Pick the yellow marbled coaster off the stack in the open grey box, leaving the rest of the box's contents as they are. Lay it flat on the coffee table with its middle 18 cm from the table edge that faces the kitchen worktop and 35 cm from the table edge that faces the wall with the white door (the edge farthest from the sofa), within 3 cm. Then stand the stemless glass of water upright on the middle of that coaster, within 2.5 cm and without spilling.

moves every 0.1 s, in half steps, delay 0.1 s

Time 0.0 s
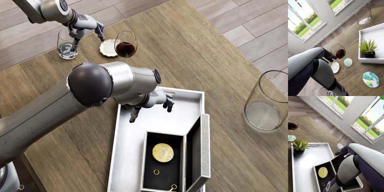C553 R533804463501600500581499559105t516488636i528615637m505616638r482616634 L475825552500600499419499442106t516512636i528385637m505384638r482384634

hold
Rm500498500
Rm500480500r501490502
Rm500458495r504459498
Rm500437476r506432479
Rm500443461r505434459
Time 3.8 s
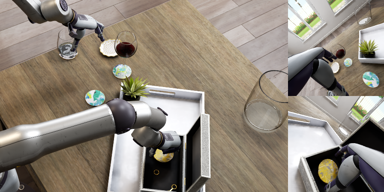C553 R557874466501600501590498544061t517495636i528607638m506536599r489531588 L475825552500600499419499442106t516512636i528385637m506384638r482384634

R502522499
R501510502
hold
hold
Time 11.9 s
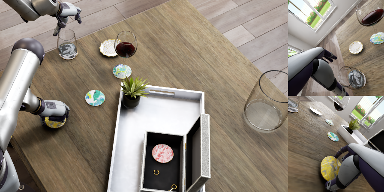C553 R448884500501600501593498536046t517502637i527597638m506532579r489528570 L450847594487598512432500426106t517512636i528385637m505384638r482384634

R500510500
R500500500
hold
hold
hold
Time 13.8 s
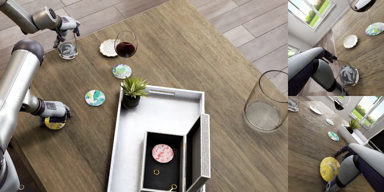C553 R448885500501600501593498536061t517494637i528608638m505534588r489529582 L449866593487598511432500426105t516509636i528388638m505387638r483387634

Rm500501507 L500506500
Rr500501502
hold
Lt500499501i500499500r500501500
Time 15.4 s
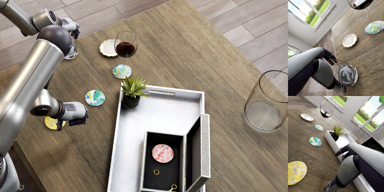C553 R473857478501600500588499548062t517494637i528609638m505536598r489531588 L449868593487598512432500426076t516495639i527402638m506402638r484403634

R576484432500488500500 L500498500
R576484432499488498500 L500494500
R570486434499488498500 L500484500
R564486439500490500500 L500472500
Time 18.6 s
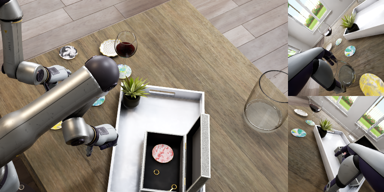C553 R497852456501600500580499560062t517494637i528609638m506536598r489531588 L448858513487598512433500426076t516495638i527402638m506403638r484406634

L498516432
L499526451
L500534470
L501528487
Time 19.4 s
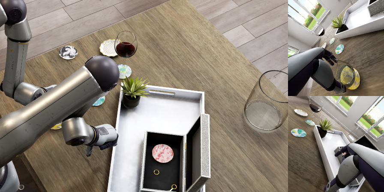C553 R497852456501600500580499560062t517494637i528609638m506536598r489531588 L448866501487598512433500426076t516495638i527402638m506403638r484406634

hold
hold
L500502500
L500506500
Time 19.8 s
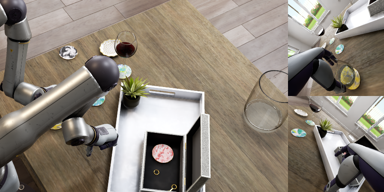C553 R497852456501600500580499560062t517494637i528609638m505536598r489531588 L448866501487598512433500426076t516495638i527402638m505403638r484406634

L500510500
L501510502
L501508502
L500498500
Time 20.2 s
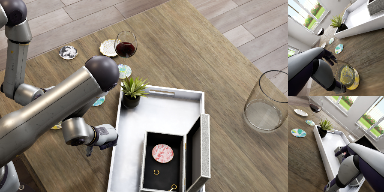C553 R497852456501600500580499560062t517494637i528609638m506536598r489531588 L448868502487598512433500426076t516495638i527403638m506403638r484406634

hold
hold
hold
hold
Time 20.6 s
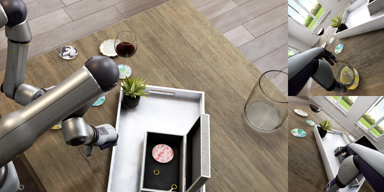C553 R497852456501600500580499560062t517494637i528609638m506536598r489531588 L448868501487598512433500426076t516495638i527403638m506403638r484406634

hold
L500500500499502498500t501481500i499512500m500506500
Lt500496500i500503500m500501500
Lt500501500i500499500m500499500r500499500
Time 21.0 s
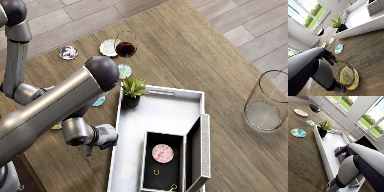C553 R497852456501600500580499560062t517494637i528609638m506536598r489531588 L448868501488599511432500427077t516496638i527402638m505403638r484406634

Lt500501500i500499500m500499500r500498500
Lt500501501i500498500m500498500r500497500
L500498500t500502501i500498500m500497500r500497500
L500492500t500508499i501491500m500491500r499491500
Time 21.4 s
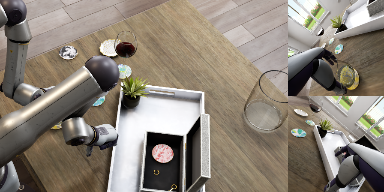C553 R497852456501600500580499560062t517494637i528609638m505536598r489531588 L448868501488599511432500427082t516499639i527400638m505401638r484404634

L500480500t500510498i501486499m500484500r499485500
L500460500t500509498
L498442501t500506498r499491500
L498426501i500498500r499494500
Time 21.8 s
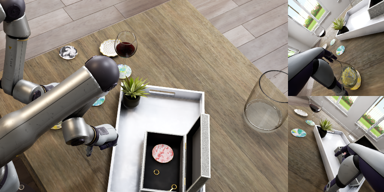C553 R497852456501600500580499560062t517494637i528609638m506536598r489531588 L448861502488599512432500427106t516509637i528386637m505385638r483389634

L496416502t501502499
L486418512r500498500
L473422524t499501500
L464438532t498500500
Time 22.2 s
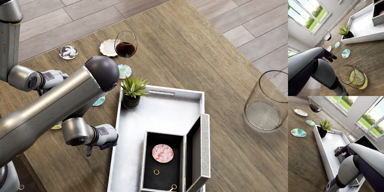C553 R497852456501600500580499560062t517494637i528609638m506536598r489531588 L445843503488599512432500427106t517512635i528385637m505384638r482384634

L464454534t500501500
L474472526
L485484515
L492494508
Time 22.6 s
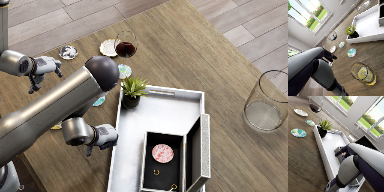C553 R497852456501600500580499560062t517494637i528609638m506536598r489531588 L439834509488599511432500427106t516513635i528385637m506384638r482384634

Lt500499500
L500500500
hold
hold
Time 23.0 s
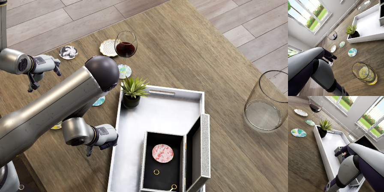C553 R497852456501600500580499560062t517494637i528609638m506536598r489531588 L438834510488599511432500427106t517512636i528385637m505384638r482384634

hold
hold
hold
hold
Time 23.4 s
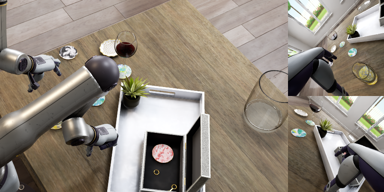C553 R497852456501600500580499560062t517494637i528609638m505536598r489531588 L438834510488599511432500427106t517512635i528385637m506384638r482384634

hold
hold
hold
hold
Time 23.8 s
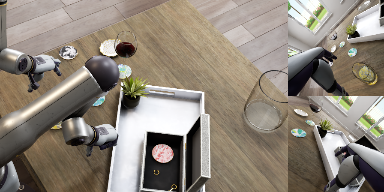C553 R497852456501600500580499560062t517494637i528609638m506536598r489531588 L438834510488599511432500427106t517512635i528385637m505384638r482384634

hold
hold
hold
hold
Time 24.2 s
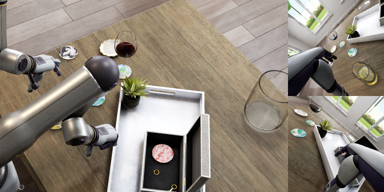C553 R497852456501600500580499560062t517494637i528609638m506536598r489531588 L438834510488599511432500427106t517512635i528385637m506384638r482384634

done
